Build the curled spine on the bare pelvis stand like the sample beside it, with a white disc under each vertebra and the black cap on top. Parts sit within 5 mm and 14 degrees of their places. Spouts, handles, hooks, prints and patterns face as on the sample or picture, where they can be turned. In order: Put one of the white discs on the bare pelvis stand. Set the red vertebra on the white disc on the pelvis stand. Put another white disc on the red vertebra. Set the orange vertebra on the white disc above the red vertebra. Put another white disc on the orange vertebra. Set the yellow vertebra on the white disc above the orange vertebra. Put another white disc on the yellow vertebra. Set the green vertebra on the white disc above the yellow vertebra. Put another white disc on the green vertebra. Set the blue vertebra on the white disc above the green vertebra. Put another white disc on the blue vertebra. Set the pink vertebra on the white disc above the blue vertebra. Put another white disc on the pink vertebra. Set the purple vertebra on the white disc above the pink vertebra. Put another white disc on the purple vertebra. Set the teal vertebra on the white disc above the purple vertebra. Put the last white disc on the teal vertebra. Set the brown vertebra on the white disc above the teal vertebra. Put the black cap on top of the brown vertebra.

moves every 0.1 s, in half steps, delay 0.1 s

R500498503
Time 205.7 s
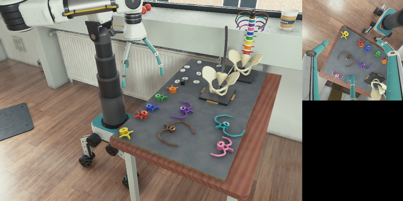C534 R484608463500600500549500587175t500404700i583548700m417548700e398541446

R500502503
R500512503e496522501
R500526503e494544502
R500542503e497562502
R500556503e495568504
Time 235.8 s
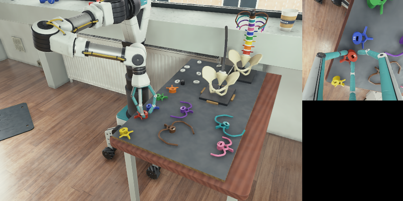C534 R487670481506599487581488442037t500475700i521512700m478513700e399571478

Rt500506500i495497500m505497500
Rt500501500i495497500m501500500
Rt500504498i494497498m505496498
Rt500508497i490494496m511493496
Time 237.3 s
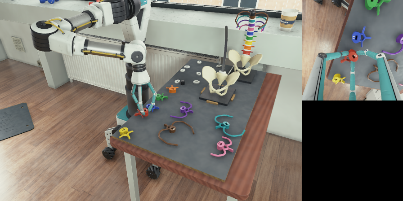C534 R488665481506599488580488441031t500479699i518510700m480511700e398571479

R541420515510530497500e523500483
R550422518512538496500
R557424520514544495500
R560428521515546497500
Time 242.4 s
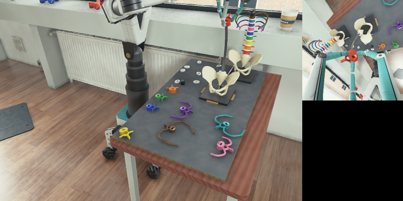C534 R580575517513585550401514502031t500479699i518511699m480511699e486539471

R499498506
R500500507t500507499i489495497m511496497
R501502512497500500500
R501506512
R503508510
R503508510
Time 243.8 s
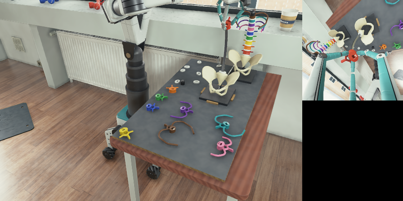C534 R582579520513586549401514502031t500479699i518511699m480512699e487540472

hold
R502506509
R503514515497500502500
R508526521494500505500
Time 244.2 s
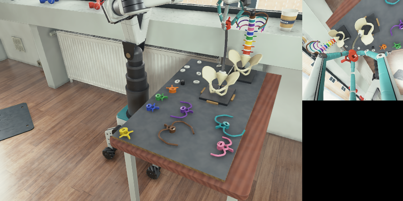C534 R582579520513586549401514502031t500479699i518511699m480512699e487540472

R513536528488500507500
R516548535483500510500
R518558539478498514500
R522568541476498518500
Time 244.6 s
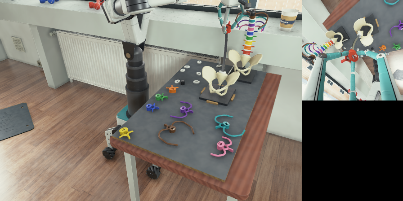C534 R584586523510589544401511501031t500479699i518511699m480512699e491539473

R522576541474498519500i488494496m512494497
R521584539473498520500i489494496m511495497e570492545
R519586536471500518500
R516588533471500518500
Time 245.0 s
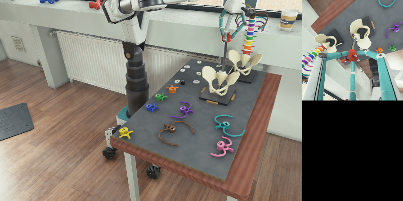C534 R587599529499595531400500499031t500479699i518511699m481512699e502538480

R514588529470500517500
R511590525470500517500
R508590521472500516500
R505586516473500515500
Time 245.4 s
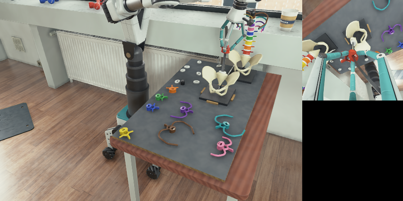C534 R589615532489598515401489500031t500479699i519511699m481512699e514538489

R504580512475500513500
R502570509477500512500t500508498i487494496m512494497
R499560506480500510500t500507498i488495497m510495497
R500550503483500507500m511494497
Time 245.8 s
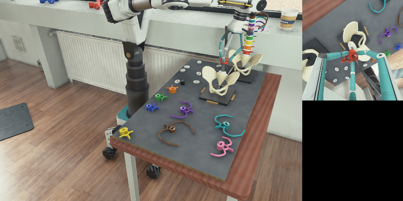C534 R589629533480598500402480502031t500479699i519511699m481512699e524542497

R498540501486500505500m510495497
R498530501489500505500
R498520501
hold
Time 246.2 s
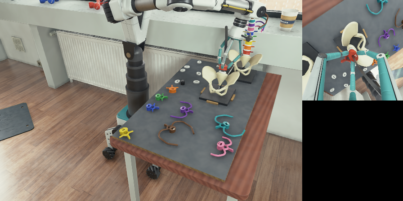C534 R589637533476597492403476504031t500479699i518511699m481512699e528545501

R500502503498500501500
hold
R498498504
hold
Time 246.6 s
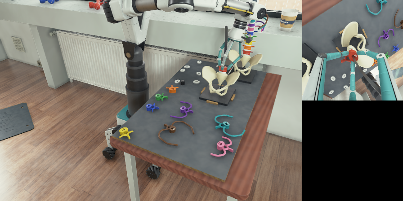C534 R589638533475596490403475504031t500479699i518511699m481512699e529545502

hold
Rt500503499i494497498m505497498
Rt500501500i500501500m500501500
R500500503t500499500i501501500m499501500
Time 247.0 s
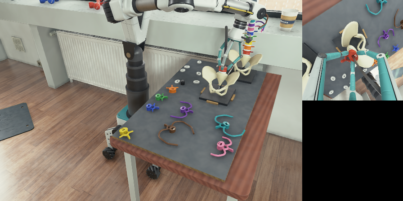C534 R589638533475596490403475504032t500478699i519511699m480512699e529545502

Rt500499500i501501500m499501500
Rt500498500i502501500m498501500
Rt500497500i502501500m498501500
Rt500496500i502502500m498501500
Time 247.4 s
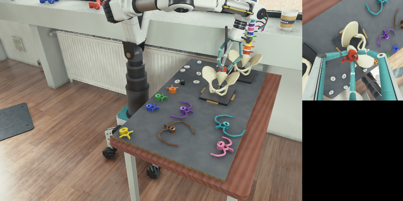C534 R589639533475596490403475504036t500476699i521512699m478513700e529546502

hold
hold
Ri501500500
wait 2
R501488504
R503476508
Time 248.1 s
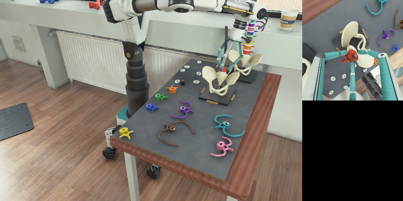C534 R589639533475596490403475504041t500474699i523514700m477514699e529546502

R513466511502498499500e507486512
R525466517502496499500
R542474526505494496500
R553488538506490495500
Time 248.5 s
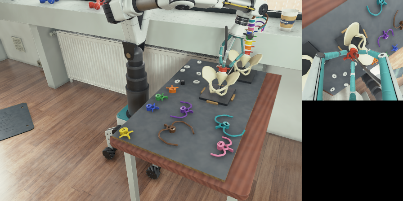C534 R592634534475596491403475503041t500473699i523514700m477514699e530543504

R547500555508488494500
R531512569508488491500
R503522585509490488500
R473530594508490487500
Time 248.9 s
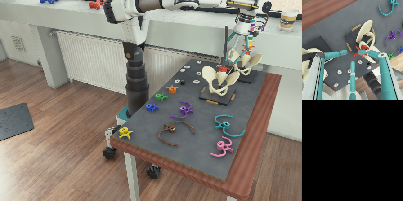C534 R600635543479598494402479496041t500473699i523514700m477514699e535546510

R444540600507490485500
R427548600507492485500
R417552596507494485500e486494481
R411556592507496485500
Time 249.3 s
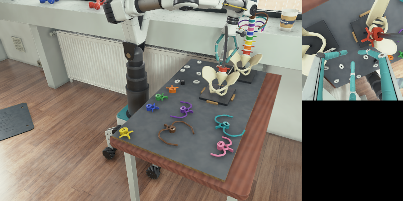C534 R592642560488599497401488489041t500473699i523514700m477514699e534545509

R409558589505496486500
R409560586503496488500
R418560577503496490500
R428556570502496493500
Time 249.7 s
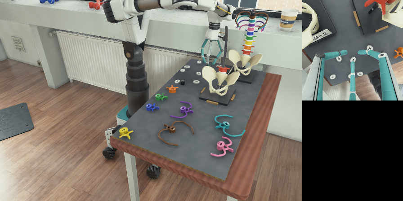C534 R577652575496600499401496487041t500473699i523514700m477514699e533545508

R441554555501498494500
R458548541502498496500
R473540525
R487528512
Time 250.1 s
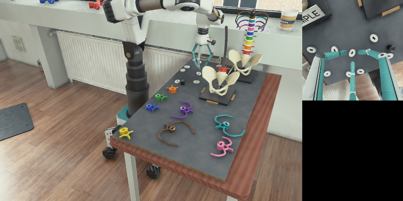C534 R568661584500600500401500485041t500473699i523514700m477514699e536547512

hold
R500506503
hold
hold
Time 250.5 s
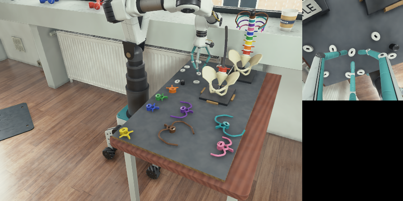C534 R567664585500600500401500485041t500473699i523514700m477514699e537549512

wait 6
R500502500499498498500
R501504502499496498500
R500510503500492500500
R501514504500490500500
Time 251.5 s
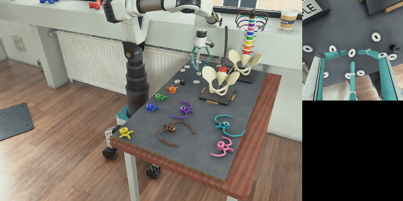C534 R567665584500600500401500484041t500473699i523514700m477514699e537549513

R501522504500492500500
R500526503
R500526503
R500522503500498500500
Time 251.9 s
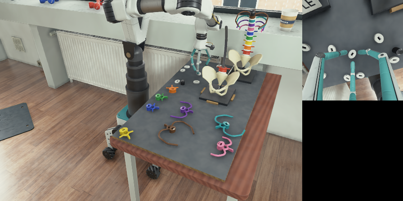C534 R567669585500600500402500479041t500473699i523514700m477514699e538552513

R500516503
R500510503
hold
hold
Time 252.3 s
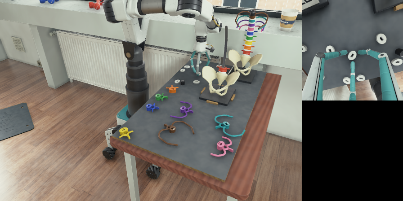C534 R568672585500600500402500479041t500473699i523514700m477514699e538554514

hold
Rt500502500i498498500m502498500
Rt500505500i496497500m504497500
Rm504497500
Rt500505500i496498500m504497500
Rt500504500i496498500m504498500
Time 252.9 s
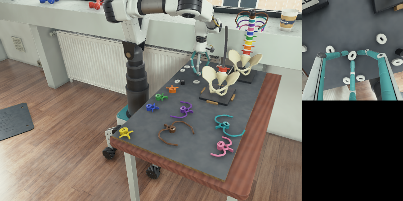C534 R568672585500600500402500479033t500477699i520511699m480511699e538554514

Rt500504500i496498500m504498500
Rt500499500i495497500m501500500
Rt500503499i495497498m504497498
Ri496498498
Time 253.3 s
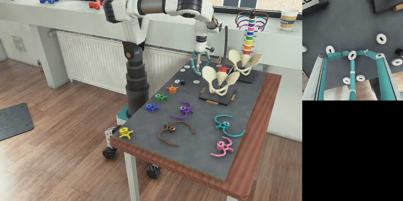C534 R568672585500600500402500479028t500480699i517510700m482510700e538554514

Rm504498499
hold
hold
R498488501
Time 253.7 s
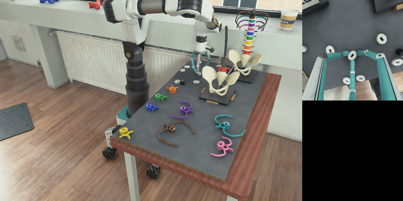C534 R568672585500600500402500479027t500480699i517510699m483510699e538554514

R500474500e495480496
R498448494500498500500
R499424486502494499500
R498402464506488495500
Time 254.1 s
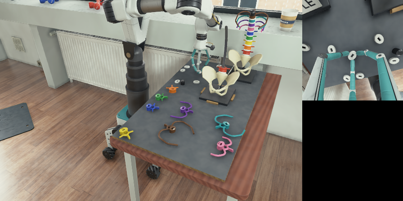C534 R568667584500600500402500478027t500480699i517510699m483510700e538551513

R499388444510482493500
R496384424513476491500
R496382416515474489500
R496384414515472489500
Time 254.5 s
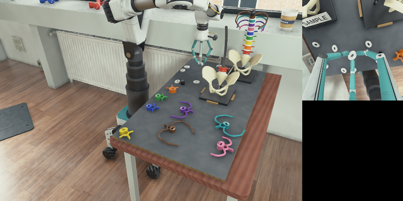C534 R568649574504600506405506468027t500480699i517510699m483510700e527542501

R498384412515472489500e383482402
R497388411513470488500e379488410
R499388411515470487500i498497499m503497498
R501388410514470485500
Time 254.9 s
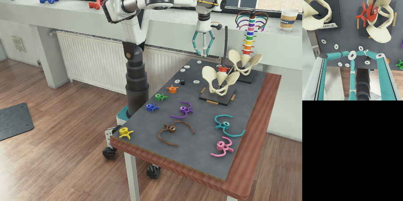C534 R567629559510598516413516454027t500480699i517510699m483510700e507538483

R501388410514470485500
R503388409513470483500
R503388409513470483500e408516459
R505388409511470482500e419514467
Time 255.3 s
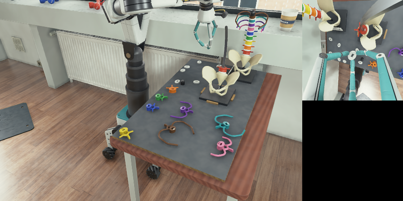C534 R568610544515595527424528441027t500480699i518509699m483510699e488540472

R508388410512470479500e431510476
R513390413512470479500
R517392415511470477500
R523400423511472477500i497499499m503497500
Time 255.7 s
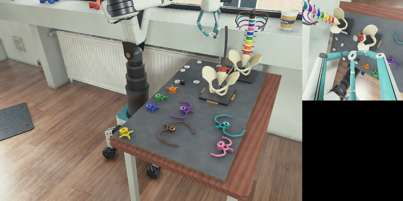C534 R570591529521591537440541432027t500480699i518509699m483510699e476542468

R529410434509476478500
R532428449507480482500
R534448465504484485500
R531474485503488488500
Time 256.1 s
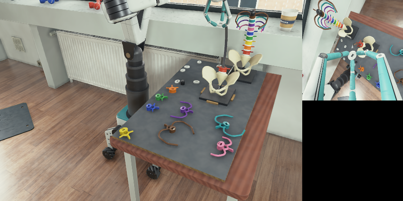C534 R575576518526586545455551427027t500480699i518510699m482509700e474543467

R524496499502492493500
R517510510502496496500
R511514512
R505512511e500500500
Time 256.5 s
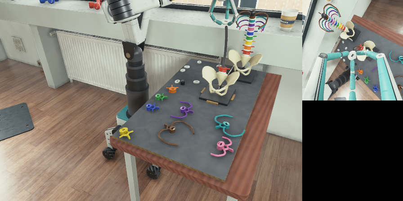C534 R580576517527584547461554426027t500480699i518510699m482509700e477544467

Re494498499
hold
hold
hold
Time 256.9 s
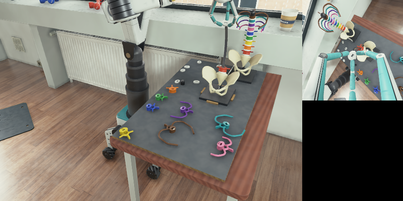C534 R580577518527584547461555426027t500480699i518510699m482509700e477543467

hold
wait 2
R499496506t500504499i498497500m504498499
hold
hold
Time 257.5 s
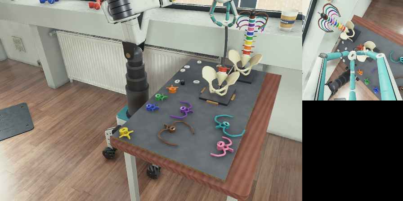C534 R580577518527584547461555426027t500480699i518510699m483510700e477543467

hold
hold
R501502504498500497500
R499504506496498495500
R500508507496498495500
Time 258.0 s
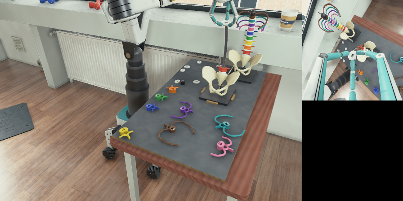C534 R580577518528584547462554425027t500481699i518510700m483510700e477543467

R502510509498500497500
R503512510t500503499i496499499m503496499
R504512512
R504514512
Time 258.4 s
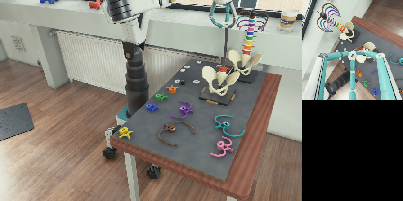C534 R581579519529584546463554425027t500481699i518510700m483510700e476544467

R505516514
R507522517495500504500
R511528522489500505500i498497499m503498499
R514536529484500509500
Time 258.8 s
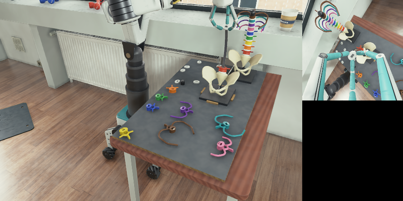C534 R582583521529585545462553424027t500480699i518510700m482509700e477545467

R517546537478500511500
R520556540472500516500
R521564542464500519500
R521572542461500521500
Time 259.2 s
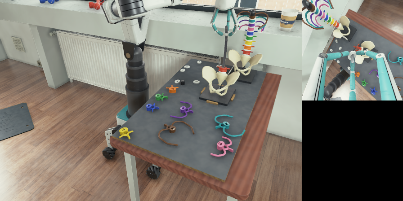C534 R584591526522592534459540418027t500480699i518510700m483510700e485542470

R521576539459500522500e587466555
R519582536463500520500
R516584533464500519500
R513588528467500516500
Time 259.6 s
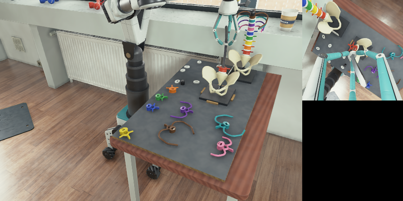C534 R587605530510599512456515412027t500480699i518510700m483510700e500536479

R511588525470500517500
R509584518473500515500
R506578515475500513500
R503568510478500511500
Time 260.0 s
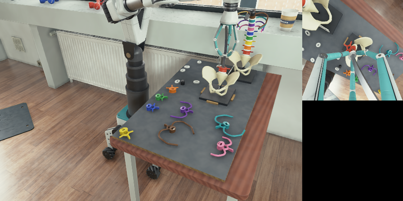C534 R589621533500600495455495411027t500481699i518510700m483510700e513537488

R502560509480500510500
R499550506484500509500e536512533
R501540504488500507500
R500528503491500504500
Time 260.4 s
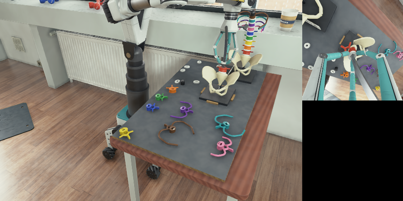C534 R589632533493598483456482412027t500481699i518510700m483510700e522540496

R500518503492500503500
hold
hold
hold
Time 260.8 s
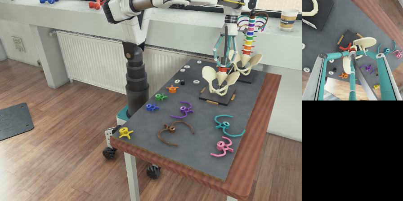C534 R589634533491598480456478413027t500481699i518510700m483510700e524540498

hold
R500500503t500501500i498499500m502498500
Rt500501500i500501500m500500501
Rt500499500i501500500m499501500
Rt500498500i502500500m499501500
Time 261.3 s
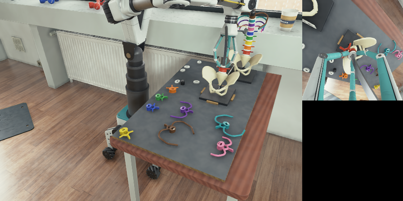C534 R589635533492598480456478413029t500480699i518511700m482510701e524540498

Rt500497500i502501500m498501499
Rt500497500i503502500m497502500
Rt500494500i505503500m494503500
hold
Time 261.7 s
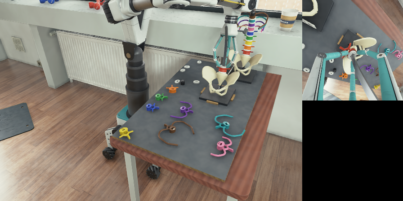C534 R589635533492598480456478413036t500476699i521512700m479512700e524540498

hold
Rt500499500
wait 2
R498488504
R500476507
R504466519500502500500
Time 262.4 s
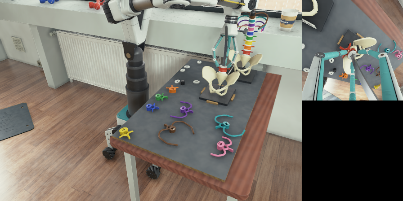C534 R589635533491598480456478413044t500472699i525514700m475514700e524540498

R510464535500504500500
R509474556500508500500
R503484572500510500500
R482498577502514499500
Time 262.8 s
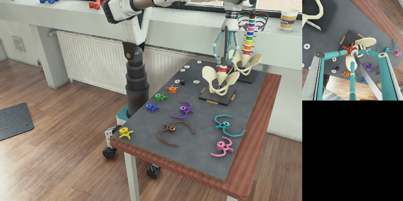C534 R590629537491598480454479414044t500472699i525514700m475514700e526538501

R458506575503518498500
R427518559504522499500
R400524543506524498500e472496466
R382532522506526498500e458496449
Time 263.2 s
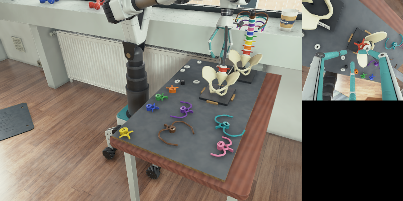C534 R585630549490598483446480418044t500472699i525514700m475514700e528538504

R374538503506528498500e447500437
R371544486507528500500e437510427
R374548473508526501500e431516426
R377550464508526501500e424524424
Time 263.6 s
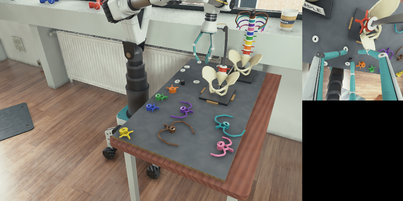C534 R561638551489599488432484428044t500472699i525514700m475514700e516538491

R379554457507526502500e419528423
R385556451506524501500
R389560447507524502500
R401560449507522502500
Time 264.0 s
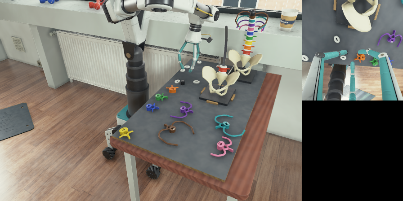C534 R543646544488599493423487437044t500472699i525514700m475514700e506541481

R411558453505520504500
R431554464504514502500
R449550475501510502500e457528475
R471540487
